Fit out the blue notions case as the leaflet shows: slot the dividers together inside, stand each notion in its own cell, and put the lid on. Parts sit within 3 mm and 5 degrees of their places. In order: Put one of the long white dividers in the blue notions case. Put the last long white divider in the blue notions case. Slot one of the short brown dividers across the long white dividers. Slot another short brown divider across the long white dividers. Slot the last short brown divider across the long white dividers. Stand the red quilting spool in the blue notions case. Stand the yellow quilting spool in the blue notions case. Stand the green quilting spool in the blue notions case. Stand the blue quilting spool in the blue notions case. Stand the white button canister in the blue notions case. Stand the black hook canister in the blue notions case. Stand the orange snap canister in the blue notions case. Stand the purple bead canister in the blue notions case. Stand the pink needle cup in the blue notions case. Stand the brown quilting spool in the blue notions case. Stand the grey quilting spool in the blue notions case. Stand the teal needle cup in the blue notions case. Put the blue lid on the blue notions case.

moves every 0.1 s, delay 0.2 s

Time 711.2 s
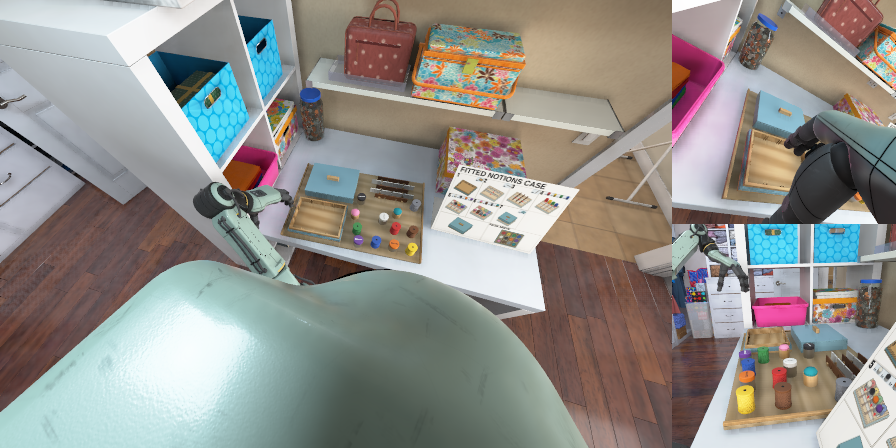C560 R442666356500600500559500581115t519487648i527625649m505626650r484626645e477653275 E536561

hold
Rm500498500
Ri497500500m500477498r500488501
Ri495500500m501448482r500451492
Ri493500499m502437455r502431465
Rm502456451r503443438
Rm502482467r504475447
Rm501496487
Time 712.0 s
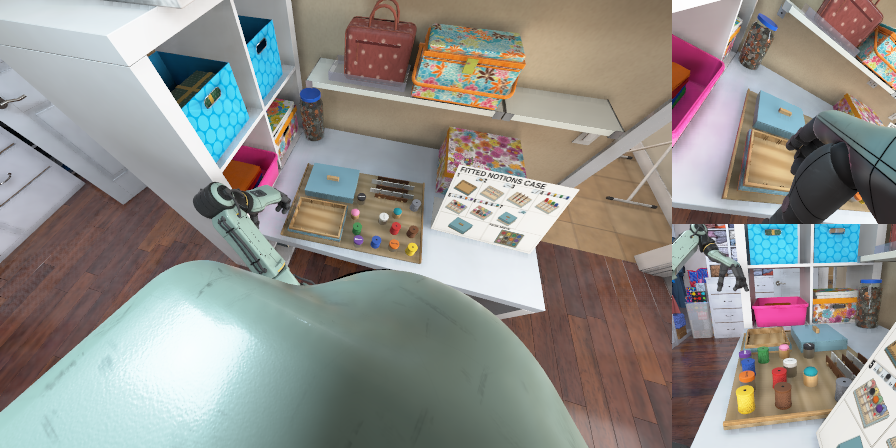C560 R442666356500600500559500581086t519487647i521622649m506561616r484561622e477653275 E536561

Rm500498492r500500492
Ri500501500m500500494
R505500501500499500500t500503501i500497500
R512501502500498500500t500507501i500493500
R523503503500496500500t500510501i500491500
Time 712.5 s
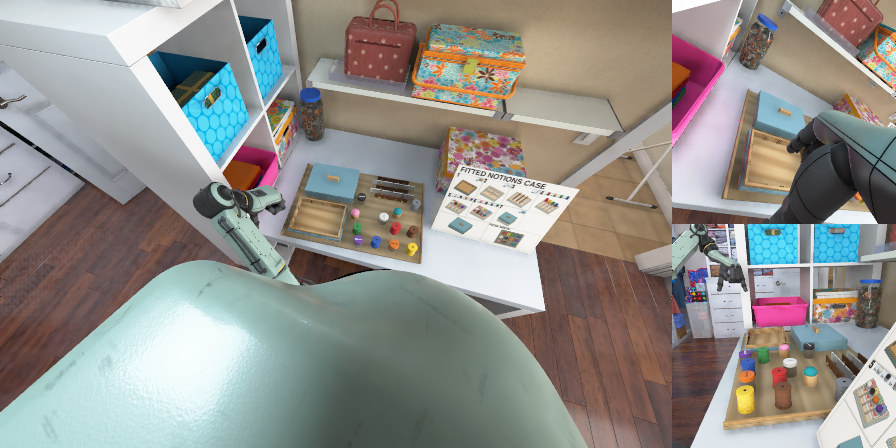C560 R442666356500600500559500581081t520487647i520621650m508552591r487548580e477653275 E536561

R535504505500494500500t500510500i500491500
R544505506500492500500t500510500i500491500
R548505507501491500500t500510500i500490500
R549506507501491500500t500511500i500489500
R548506508500491500500t500511500i500489500
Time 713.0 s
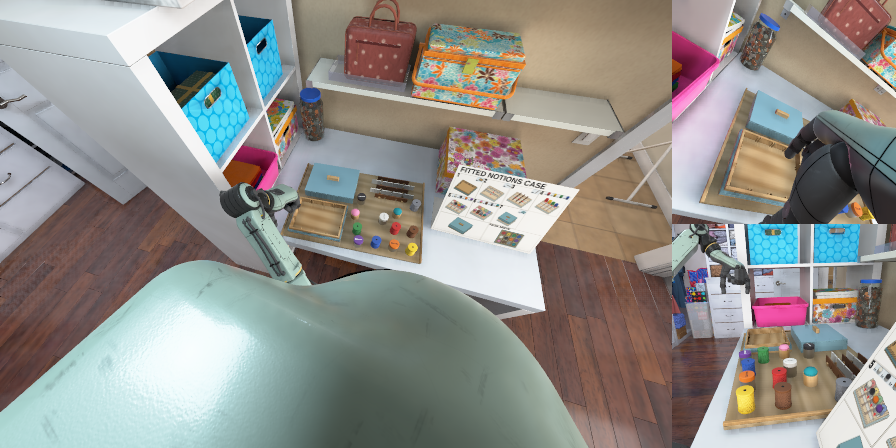C560 R459668359500600500549500587058t520502649i520606650m508553590r487548580e490658270 E536561

R548506510500491500500t500511500i500489500
R548506511501491500500t500510500i500490500
R548506513501491499500t500510500i500490500
R547506514501491499500t500510500i501489500
R547506515500491500500t500510500i501489500
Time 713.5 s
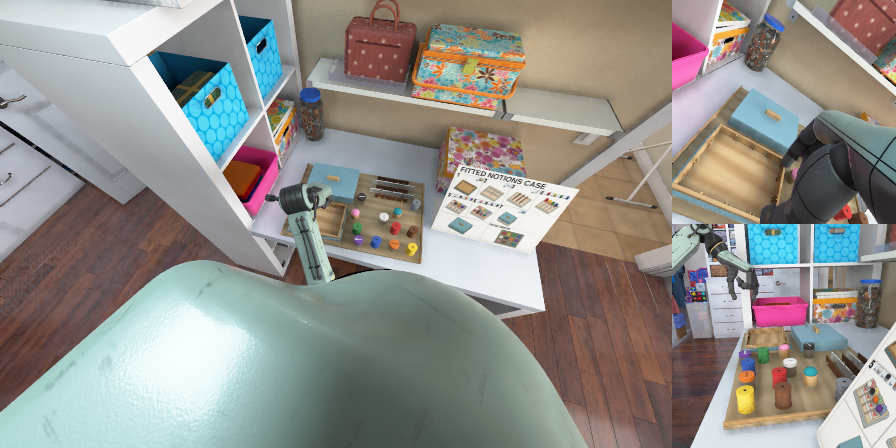C560 R486671364499600500532501595032t520519649i520588650m508553590r487548580e502660265 E536561

R547505517500492500500t500510500i501489500
R545505517501493499500t500510500i500495500
R542505515501493499500t500511500i500495500
R534504511501494500500t500503499i500495499
R524502507501496500500t501512496i503483495m500500497r500500497
